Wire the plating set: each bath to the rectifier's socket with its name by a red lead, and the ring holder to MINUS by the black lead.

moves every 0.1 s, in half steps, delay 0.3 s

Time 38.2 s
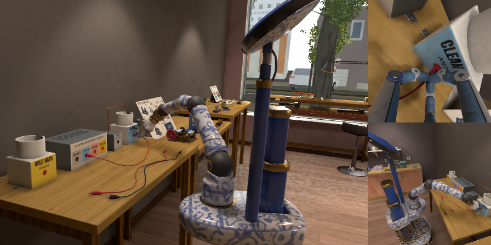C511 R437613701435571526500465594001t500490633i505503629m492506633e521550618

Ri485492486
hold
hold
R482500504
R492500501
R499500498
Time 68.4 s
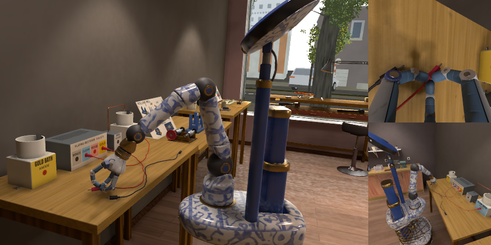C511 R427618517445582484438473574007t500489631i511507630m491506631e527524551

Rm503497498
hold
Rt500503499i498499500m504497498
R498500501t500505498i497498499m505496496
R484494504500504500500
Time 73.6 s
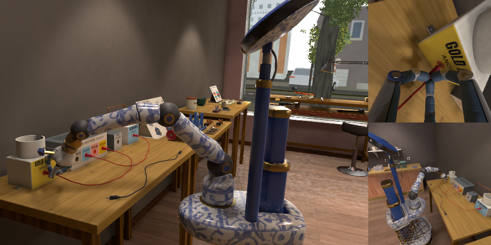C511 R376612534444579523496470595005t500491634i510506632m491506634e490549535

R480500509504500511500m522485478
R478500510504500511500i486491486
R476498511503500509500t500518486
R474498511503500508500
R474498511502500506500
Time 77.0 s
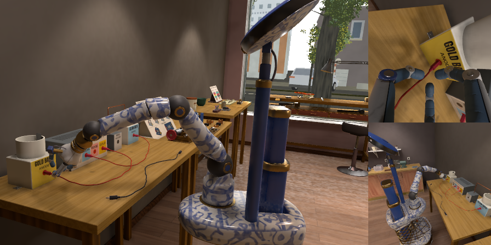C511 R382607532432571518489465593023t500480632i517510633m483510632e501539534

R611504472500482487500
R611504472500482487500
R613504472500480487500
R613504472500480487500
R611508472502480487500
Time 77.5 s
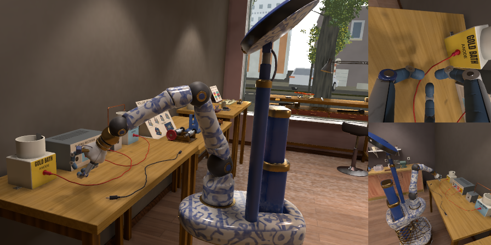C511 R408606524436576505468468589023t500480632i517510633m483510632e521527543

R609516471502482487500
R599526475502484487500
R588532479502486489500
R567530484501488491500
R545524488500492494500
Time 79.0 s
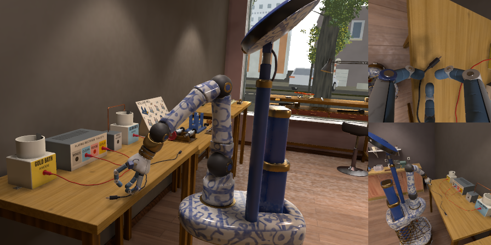C511 R452617512450586490440475576023t500480632i517510633m483510632e542521557

R495530498
R500520500
R501514502
R499514503t500498502m499499501
hold
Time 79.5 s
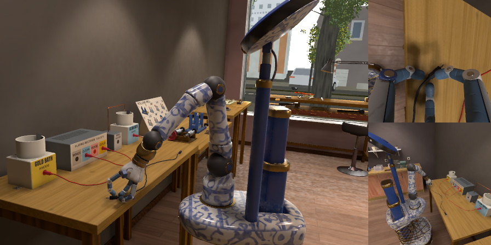C511 R447624510450586487438475574022t500481631i517510633m484511632e535522550

Rt500497503m498498502
Rt500496503m497497502
Rt500501502i497498500m499497501
Rt500504502i496497500m502496501
Rt500504501i495497500
Rt500504501i500500499m503496501
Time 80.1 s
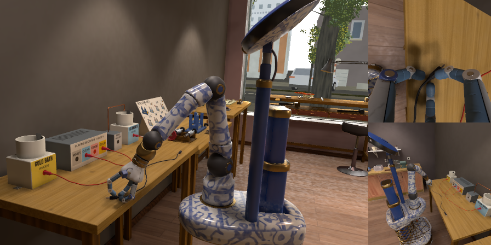C511 R447624510451586487438476574022t500482631i517510633m484511632e535522550

Rt500504500m503496500
Rt500504500m503497500
Rt500499500m499498500
R497510503t500500499i495497498m502497498
Rt500500499
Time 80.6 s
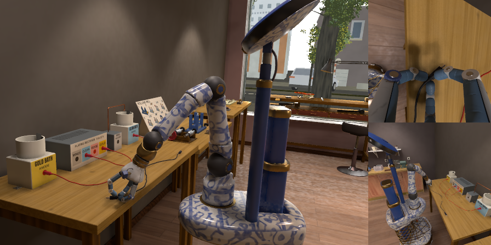C511 R447624510451586487438475574013t500488632i516509632m489508632e535522550

hold
hold
Rm501498499
hold
hold
hold
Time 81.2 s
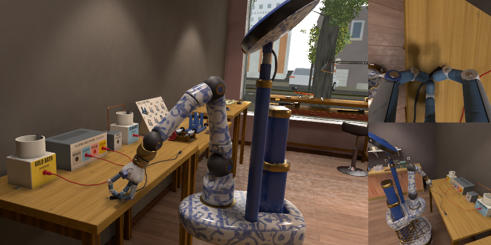C511 R447625510450586488438475574009t500489631i514508630m491507631e535522550

R498504501
R498496501
R498480501499506504500
R500460500497514510500t500502500m502498499
R503446501497522514500t500502499i498499499m503498498
R501444502497526516500t500502499i499500500m502498499
R498460501498520513500
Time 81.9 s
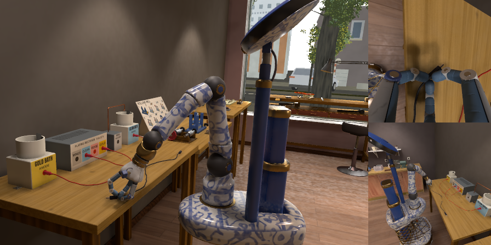C511 R446623510449585488439474575008t500489631i512507630m491506631e536522551

R498478501501512508500t500502499i499499500m503498498
Rt500502500m502498499
hold
R500500500
Rt500502499m503497498
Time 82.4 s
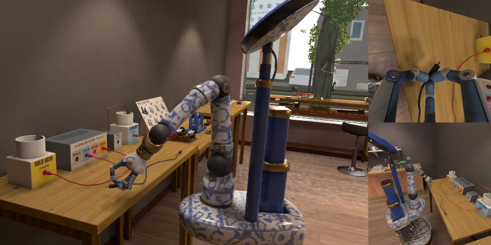C511 R446612511439579496456470584006t500490631i511506630m491506631e541521555

R499498503i499500501
R492496513500502500500
R482492528501506502500t500503499
R468488546499510503500
R455484565499512504500m503497498
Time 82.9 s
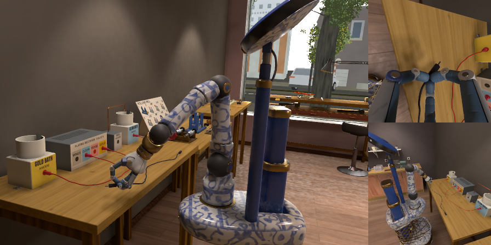C511 R446612511439579497456469585005t500490632i510505630m492506631e541521555

R446484579499514504500m504496498
R442488587501518504500
R437492591501518504500
R437494591500518506500t500503498
R438498593500518506500i499499499
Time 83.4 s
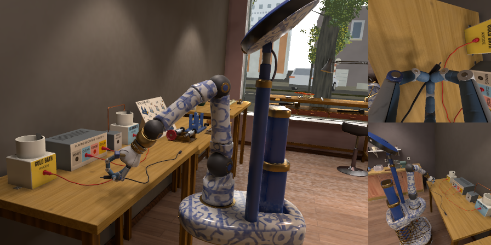C511 R437608525437578502464469588004t500491632i509505630m492506632e541521556

R437500591502520506500t500504498i498499499m504496497
R435500591502520506500
R437500591502518506500m505496496
R437500591502518506500t500504498
R438504586502520506500t500503498m504496497
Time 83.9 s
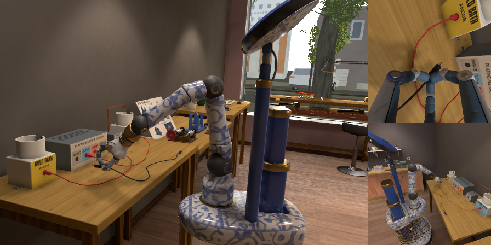C511 R421607549435575513480467593003t500491632i508505630m492506632e533522553

R441512572501522504500t500502499i501500501m503496498
R447520553501522504500m502496498
R461520533501518502500i502501502m501497499
R475516518503512501500
R486508509t500501500
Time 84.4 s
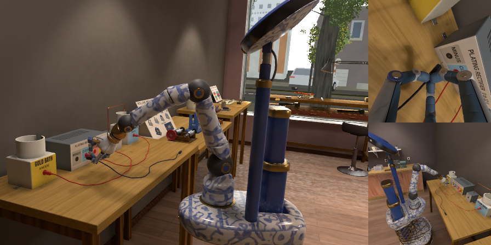C511 R406609571436573525498466594002t500492632i508504630m493507633e518527551

R494506500501502502500i501501501
hold
Rm501498499
hold
hold
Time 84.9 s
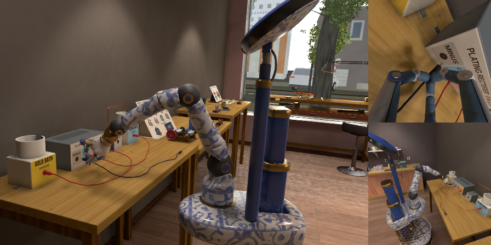C511 R399612577438572532507465593004t500491633i509505632m492506633e510531547

hold
R496498501499494498500
R492498503499488498500
R491496503499484498500
R490494502499482498500
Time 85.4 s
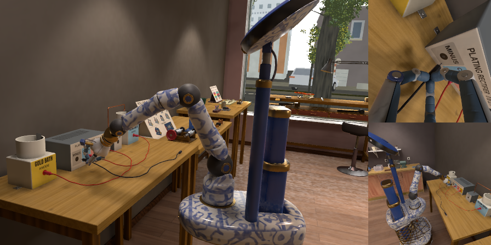C511 R399612576438572532507465593004t500491633i510506632m492506633e510531547

R492496503500488500500
R496498501498494501500
R499500498
R501498502500498500500
hold
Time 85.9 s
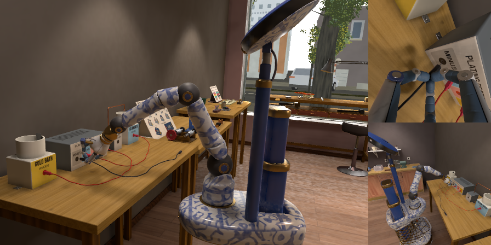C511 R397612577436573524496465594004t500491633i510506632m492506633e510530553

hold
hold
R500500500501498504500
R498502501502494506500
R497502503
R496502506
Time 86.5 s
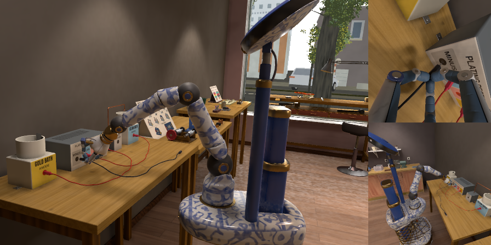C511 R397611577435573523495466594004t500491633i510506632m492506633e510530554

R496506506
R494508506501500502500
R489504506
R489498504
hold
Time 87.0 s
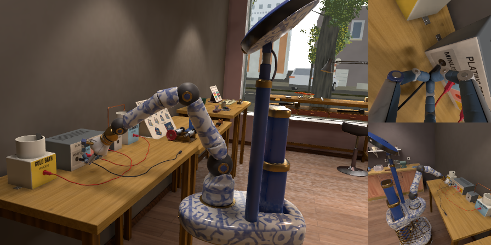C511 R396613578433571522493465593004t500491633i510506632m492506633e509530555

hold
R498500501
hold
Rt500502498m502498498
R492500503t500506496i495497496m507495494
R487502505t500510493i489494492m513492490
R483502506t500515489i484491486m518488483
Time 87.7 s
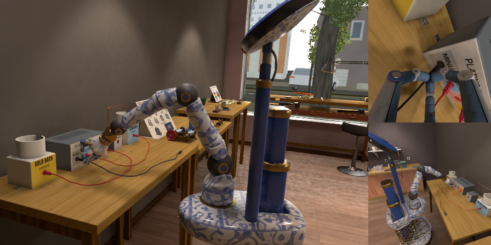C511 R394612579432570522493464593004t500491633i510506632m492506633e508531555

R481500507t500517486i484491485m521486478
R479500507
R478502510t500517487
R476500511
R474500511
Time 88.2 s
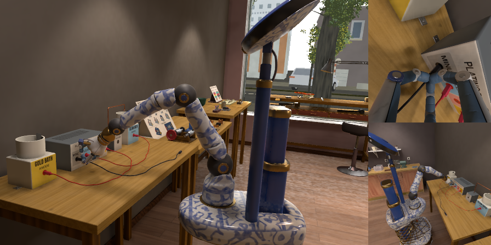C511 R392613579433571522493464593001t500492632i505504629m492506633e506532556

hold
hold
hold
R489500506
R497500503
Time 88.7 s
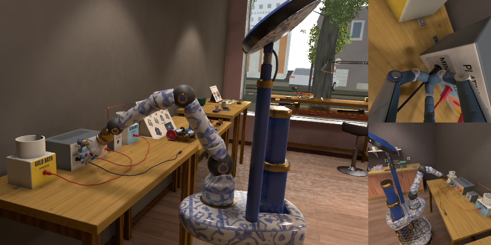C511 R391613580433571522493464593001t500491632i504503628m490505632e505533556

R503502501
R506502500
R506500500
Rt500516487i487492488m521487480
Rt500517486i486491487m522486479
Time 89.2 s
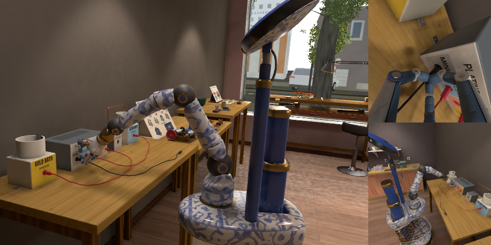C511 R391613580433570522493464593000t500491633i504503628m491505633e505532556

Ri485490486m523486478
Ri486490486
Rt500511490i491494491m516490484
Rt500498497i503500499m502498494
Rt500489501i511506503m492503499
Rt500487501i512506504m490504500
R502498499t500489501m490505502
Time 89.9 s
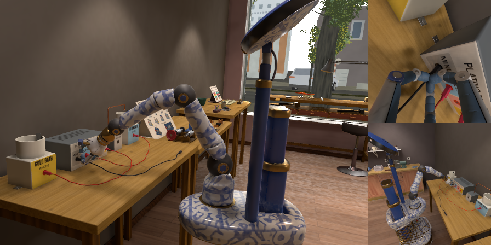C511 R392613579432570522493464593000t500492633i505504629m492506634e506532556

Rt500497500m495503501
Rt500500499m499501500
hold
R502498499t500501500
R504496499
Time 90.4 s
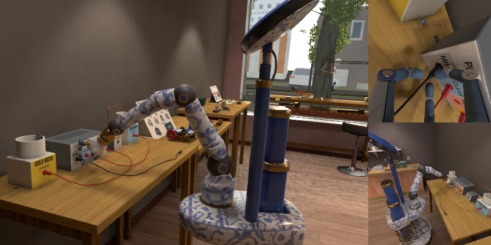C511 R392613579432570522493464593024t500479633i517509633m482510633e506532555

R509488497500506500500
R518478496500514500500
R533472503499522498500
R548472515499528498500
R565478532499532496500
R578486544498536494500
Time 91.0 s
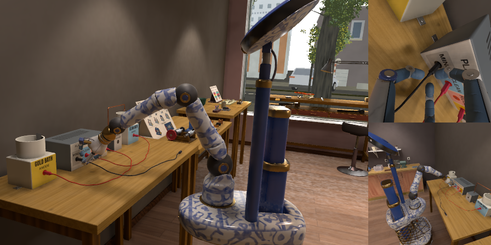C511 R394611579433570525497464593024t500480633i517510633m483510633e508531553

R589494557498538494500
R593498564496540495500e546482515
R597500567495540493500
R597500569495540493500
R596502565495538493500
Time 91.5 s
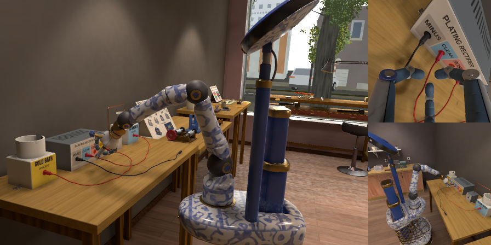C511 R412606588445573541523466591023t500480633i517510633m483510633e519526549

R597502567496538495500
R597502567496540495500
R597502567496540495500
R597502567494540496500
R599502568494540496500
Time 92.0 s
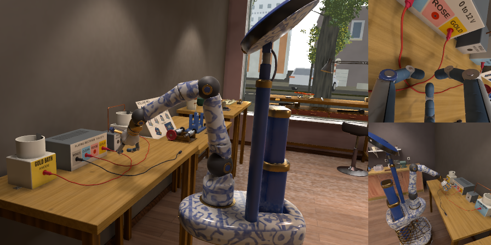C511 R437606605464577553551469580023t500480633i517510633m483510633e531522556

R599500568494538496500
R597500567494538496500
R597502567492540496500
R596502565493540498500
R596506565495538498500
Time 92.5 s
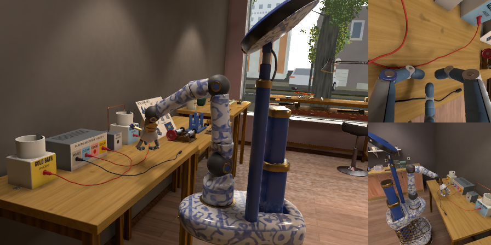C511 R463607623485581557574471560023t500480633i517510633m483510633e542521564

R593512564496536499500
R585522559496534499500
R576530551496530499500
R556530537496522499500
R536522523497516499500
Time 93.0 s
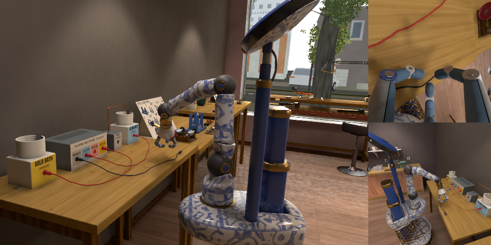C511 R488609639505584554590473534023t500480633i517510633m483510633e549521568

R519512512
R508506505
hold
R501500502500502500500
hold
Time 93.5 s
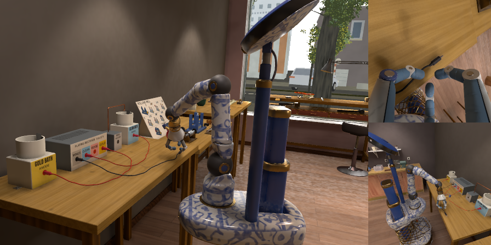C511 R502615648514586549595474518023t500480633i517510633m483510633e543521566

R500500500500500500500
hold
hold
R500508513500502500500
R503518526500506500500
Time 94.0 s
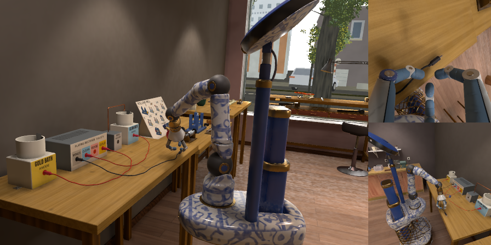C511 R502615648515586549595474517023t500480633i517510633m483510633e542521566

R505528537500508500500
R505532538501506502500
R503534526501504502500e434516499
R502532512e453512500
R501522502e475508501
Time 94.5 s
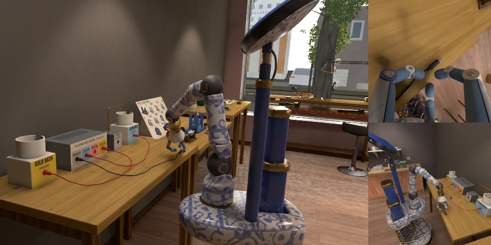C511 R503619652516586549595474514023t500480633i517510633m483510633e532522565

R502512499e490504502
Re492504501
Rt500498501
hold
Rt500497502m498499502
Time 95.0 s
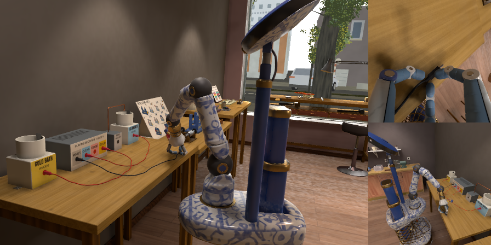C511 R503624656515586549596476513022t500481632i517510633m484511632e523525565

Rt500501502i497499500m500498502
Rt500504501i495498500m502497501
Rm503497501
Rt500504501i500500499m503496501
R502510499501500497500t500504500m503497500
Rm503497500
Rt500499500m500498500
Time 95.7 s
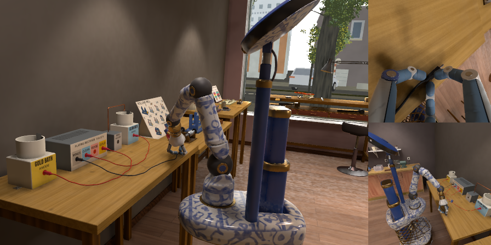C511 R503624656515586548596476512017t500484632i515509633m486509632e523525565

Rt500501499i496497498m502497498
Ri495497498
Rm502497498
hold
Rt500501500
hold
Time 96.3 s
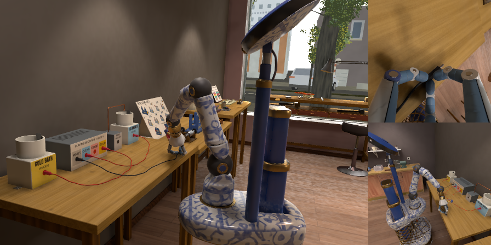C511 R503624656516586549596475512010t500488631i514508630m491507631e522525565

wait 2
R501502502
R501494502501498497500
R500478500505492496500
R499458498509486497500t500502499i498499500m503498498
R499446498514478497500t500503499i498499500
R497446499516474496500t500502499
R497462499512480498500t500503499i498499499m504497498
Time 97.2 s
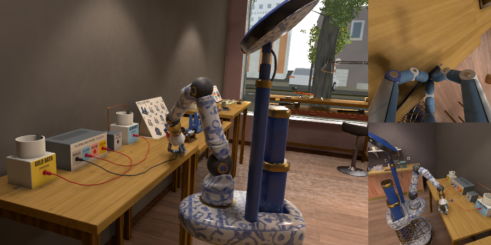C511 R503621656516584551595473515007t500488631i511506630m491506631e524524564

R498478501508490499500t500504498i497498498m506496496
R500492500504496499500
R500498500t500504498i497499499m506495496
Rt500504498
Rt500502499i501501502m504496498
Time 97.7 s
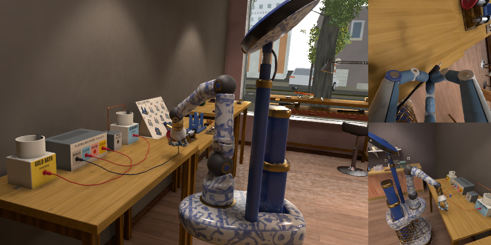C511 R503611656508579561591470527004t500489631i509505629m491506631e549521570

R497498499
R489496500500496500500t500503499
R477494500500488500500t500504498i500500501m505496496
R462490501500480500500i498499500m506495496
R447486500500472500500t500505497m506495495
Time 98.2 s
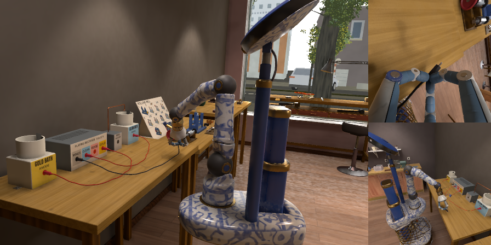C511 R503611656508579561591469527003t500490632i507505629m492506632e549521570

R434484500500466500500
R428486501498464501500t500504498i500499500m505495496
R425490499498462501500
R426494501500462500500
R427496503503462501500i500500501m505495497
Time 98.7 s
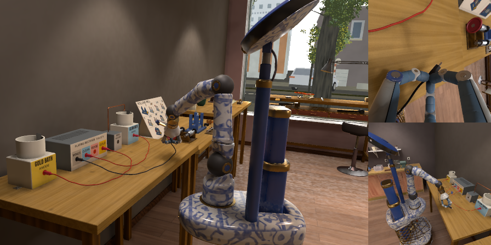C511 R490608656495579561583469547002t500490632i506504629m492507633e546521569

R427498503501462502500t500503498i501501501m504496497
R426500501501460502500
R426500501500460500500t500502499i502501502m503496498
R425500499500462500500i502501502m502497498
R427500499498462501500
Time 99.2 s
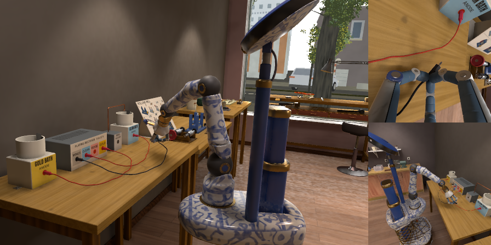C511 R469607656475579556562469572002t500490633i507504630m492506633e532522563

R427500499498460501500
R427500499498460501500t500502499i502501501m502497498
R425502499499460503500
R427506499499462503500
R435514502499464503500
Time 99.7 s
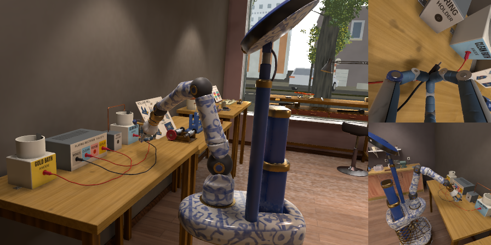C511 R449607656458579544534469589003t500490633i508504631m492506634e524525570

R443520506498468501500i501501501
R460518506500476500500
R474514505501484502500
R488508502501490502500
R494504502
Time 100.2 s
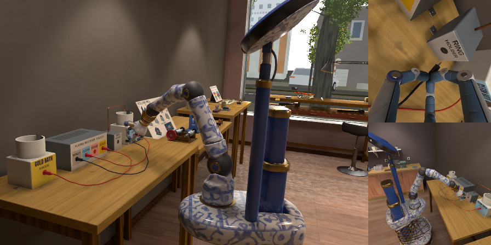C511 R432610657446579529506470595004t500490633i509505631m492506634e516530580

hold
R500500500
hold
hold
hold
R494498500501500502500
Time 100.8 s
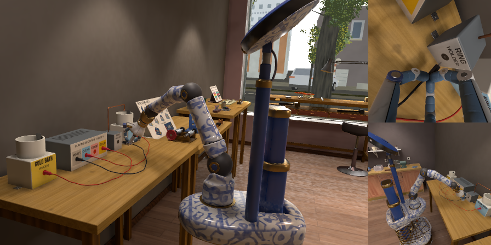C511 R429612657444579526500469595004t500490633i509505631m492506634e514532584

R487496500
R487496500501500502500
R491498499501500502500
hold
hold
hold
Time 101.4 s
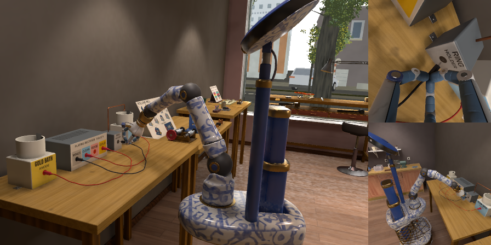C511 R427611657443578526501469595004t500490633i509505631m492506634e513532584

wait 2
R496500501
R491502503
R490506508
R491508510
R490504508
R489500504
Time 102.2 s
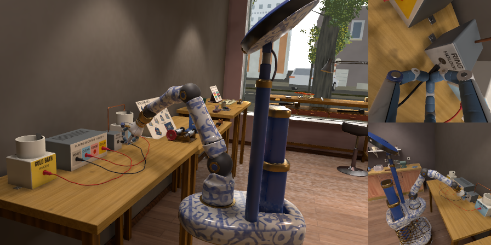C511 R426612658443578526501469595004t500490633i509505631m492506634e512533585

hold
hold
R498498501
hold
hold
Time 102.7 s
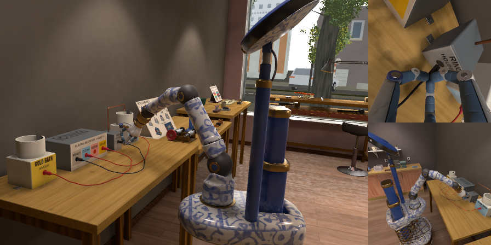C511 R424612659443578526501469595004t500490633i509505631m492506634e510534586

R494500502501500504500i500500501
R491500503502500506500t500506496i496498498m508494494
R487500505503500508500t500510493i490495493m513491489
R483500506503500508500t500515489i486492488m519488483
R481500507503500509500t500516488i486492487m521487480
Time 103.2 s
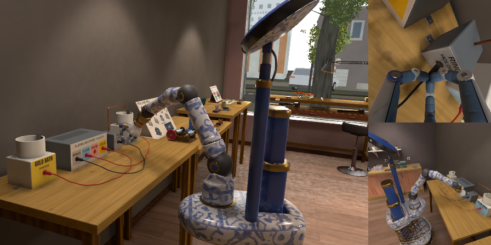C511 R423612659442577527501468595004t500490633i509505631m492506634e510534586

R479500507505500509500t500518486i485491485m523486477
R476498511505500507500
R474498511502500506500i486492486m523486477
hold
hold
